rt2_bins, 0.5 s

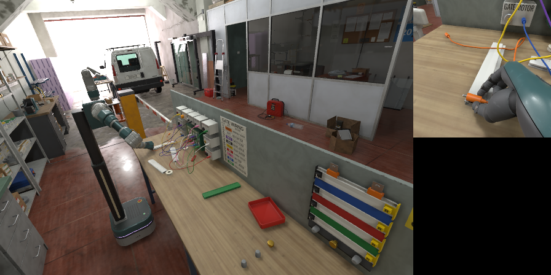R 363 -17 889, 11 59 -80, 99 -5 11, 3, tips 16 34 124, 16 59 125, 6 45 64, -10 43 57, -22 41 52. Base. Camera 80 -1814 1763, 40 80 -44, 86 -49 -11

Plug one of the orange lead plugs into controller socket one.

0 128 128 126 126 127 128 255 127 127 129 127 129 129 128 127 131 128 127 130 128 127 129 128 128 128
